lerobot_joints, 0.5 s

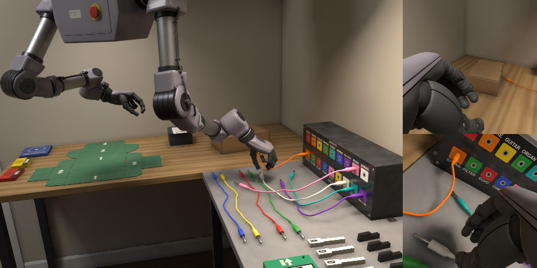R joints -21 9 85 -33 -46 84, 315 -404 64, 8 3 -100, 53 -85 2, 22, tips 15 29 124, 22 66 126, 5 65 125, -11 40 66, -27 37 59. L joints -43 5 135 51 -46 -11, 258 131 253, 11 -66 -75, -97 8 -21, 22, tips 15 -28 124, 22 -65 125, 5 -66 125, -11 -40 66, -27 -38 59. Torso joints 685. Base. Camera -891 -890 596, 81 51 -29, 51 -86 -6
{"right_j1.pos": -20.6, "right_j2.pos": 8.5, "right_j3.pos": 84.8, "right_j4.pos": -33.1, "right_j5.pos": -46.0, "right_j6.pos": 83.8, "right_grip.pos": 22, "right_thumb_x.pos": 15.3, "right_thumb_y.pos": 28.8, "right_thumb_z.pos": 124.4, "right_index_x.pos": 22.1, "right_index_y.pos": 65.5, "right_index_z.pos": 125.6, "right_middle_x.pos": 5.0, "right_middle_y.pos": 65.1, "right_middle_z.pos": 125.4, "right_ring_x.pos": -11.3, "right_ring_y.pos": 40.3, "right_ring_z.pos": 66.0, "right_little_x.pos": -27.0, "right_little_y.pos": 37.4, "right_little_z.pos": 59.5, "left_j1.pos": -43.4, "left_j2.pos": 5.2, "left_j3.pos": 134.6, "left_j4.pos": 51.5, "left_j5.pos": -45.8, "left_j6.pos": -11.3, "left_grip.pos": 23, "left_thumb_x.pos": 14.6, "left_thumb_y.pos": -28.4, "left_thumb_z.pos": 124.0, "left_index_x.pos": 22.1, "left_index_y.pos": -65.3, "left_index_z.pos": 125.1, "left_middle_x.pos": 5.0, "left_middle_y.pos": -65.8, "left_middle_z.pos": 125.4, "left_ring_x.pos": -11.3, "left_ring_y.pos": -40.0, "left_ring_z.pos": 66.0, "left_little_x.pos": -27.1, "left_little_y.pos": -37.8, "left_little_z.pos": 59.1, "t1.pos": 685.3, "forward.pos": 0.0, "left.pos": 0.0, "turn_left.pos": 0.0}

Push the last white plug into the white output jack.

{"right_j1.pos": -20.1, "right_j2.pos": 8.4, "right_j3.pos": 82.8, "right_j4.pos": -34.0, "right_j5.pos": -44.7, "right_j6.pos": 85.0, "right_grip.pos": 22, "right_thumb_x.pos": 15.3, "right_thumb_y.pos": 28.1, "right_thumb_z.pos": 124.5, "right_index_x.pos": 22.1, "right_index_y.pos": 64.8, "right_index_z.pos": 125.7, "right_middle_x.pos": 5.0, "right_middle_y.pos": 64.4, "right_middle_z.pos": 124.9, "right_ring_x.pos": -11.2, "right_ring_y.pos": 40.3, "right_ring_z.pos": 65.9, "right_little_x.pos": -26.8, "right_little_y.pos": 37.2, "right_little_z.pos": 60.0, "left_j1.pos": -43.4, "left_j2.pos": 5.3, "left_j3.pos": 134.6, "left_j4.pos": 51.6, "left_j5.pos": -45.8, "left_j6.pos": -11.3, "left_grip.pos": 23, "left_thumb_x.pos": 14.4, "left_thumb_y.pos": -28.5, "left_thumb_z.pos": 124.7, "left_index_x.pos": 22.0, "left_index_y.pos": -65.3, "left_index_z.pos": 125.1, "left_middle_x.pos": 5.0, "left_middle_y.pos": -66.5, "left_middle_z.pos": 124.5, "left_ring_x.pos": -11.3, "left_ring_y.pos": -40.0, "left_ring_z.pos": 66.1, "left_little_x.pos": -27.2, "left_little_y.pos": -38.1, "left_little_z.pos": 58.6, "t1.pos": 685.2, "forward.pos": 0.0, "left.pos": -0.1, "turn_left.pos": 0.0}
